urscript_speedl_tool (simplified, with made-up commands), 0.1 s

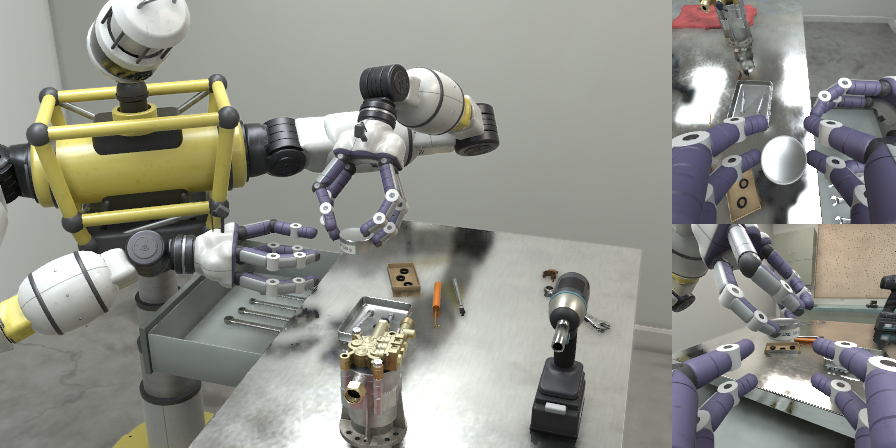R -84 823 1648, 100 8 6, 6 0 -100, 86, tips 29 -56 235, 29 55 234, -29 55 234, -29 -55 234. L 16 757 1639, -23 74 -63, -94 0 34, 51, tips 29 40 232, 29 -36 232, -29 -48 234, -29 48 234. Camera 1045, -1 41 91, 100 3 0

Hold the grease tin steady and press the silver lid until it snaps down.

right: speedl(in_tool([-0.014, 0.000, 0.124, 0.00, 0.00, 0.00]), a=5)
right: rq_move(146)
right: set_thumb([0.000, 0.000, 0.000])
right: set_index([0.000, 0.000, 0.000])
right: set_middle([0.000, 0.000, 0.000])
right: set_ring([0.000, 0.000, 0.000])
left: speedl(in_tool([0.000, 0.000, 0.000, 0.00, 0.00, 0.00]), a=5)
left: rq_move(185)
left: set_thumb([0.000, 0.000, 0.000])
left: set_index([0.000, -0.010, 0.005])
left: set_middle([0.000, -0.010, 0.009])
left: set_ring([0.000, 0.000, 0.000])
